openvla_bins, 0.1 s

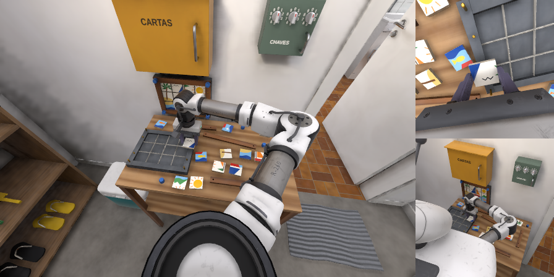R -84 14 727, -1 65 76, -98 -15 11, 53. Base. Camera 629, 0 -65 -76

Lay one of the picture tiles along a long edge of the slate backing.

108 122 133 128 127 127 100 128 128 128
